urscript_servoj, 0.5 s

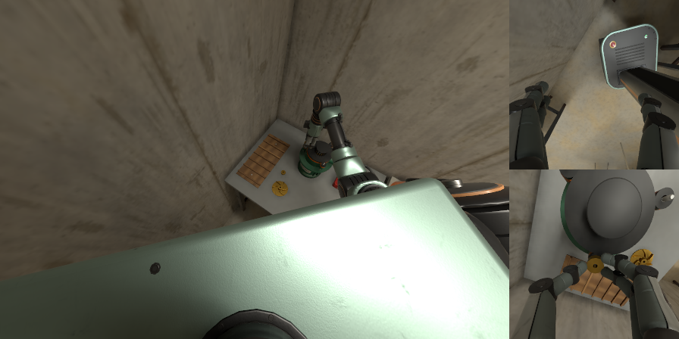R joints 19 19 83 19 -102 -160, 510 -366 199, 0 0 -100, -93 38 0, 19, tips 0 -19 145, 12 18 146, -12 17 147. L joints -58 10 116 6 -58 80, 70 275 53, 0 0 -100, -27 -96 0, 126, tips 0 75 146, 12 -74 147, -12 -74 147. Torso joints 907. Base. Camera 112 -15 867, 42 -10 -90, -23 -97 0
servoj([0.3229, 0.3360, 1.4449, 0.3271, -1.7743, -2.7939]) # right
rq_move(216) # right
set_thumb([0.000, -0.019, 0.145]) # right
set_index([0.012, 0.018, 0.146]) # right
set_middle([-0.012, 0.017, 0.147]) # right
servoj([-1.0063, 0.1766, 2.0163, 0.1101, -1.0054, 1.3893]) # left
rq_move(0) # left
set_thumb([0.000, 0.075, 0.146]) # left
set_index([0.012, -0.074, 0.147]) # left
set_middle([-0.012, -0.074, 0.147]) # left
set_torso([0.907])
set_base([0.000, 0.000, 0.0000])

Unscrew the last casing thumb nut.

servoj([0.3158, 0.3402, 1.4623, 0.3259, -1.7800, -1.7426]) # right
rq_move(205) # right
set_thumb([0.000, -0.021, 0.145]) # right
set_index([0.012, 0.021, 0.146]) # right
set_middle([-0.012, 0.019, 0.147]) # right
set_thumb([0.000, 0.075, 0.145]) # left
set_base([0.000, 0.000, 0.0005])
